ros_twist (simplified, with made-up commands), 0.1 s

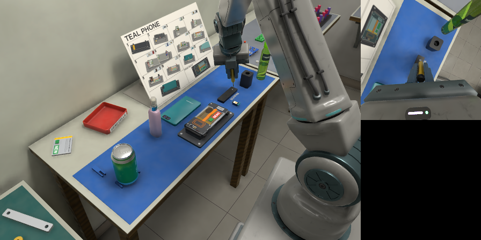R 428 -374 822, -3 -32 -95, -90 -41 17, 14. Base. Camera 120 431 1359, 41 -62 -67, -84 -55 0

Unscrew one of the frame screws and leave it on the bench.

twist: {linear: {x: 0.000, y: -0.003, z: 0.011}, angular: {x: 0.09, y: 0.00, z: 0.00}}
gripper: {position: 0.000}
cmd_vel: {linear: {x: 0.000, y: 0.000}, angular: {z: 0.00}}
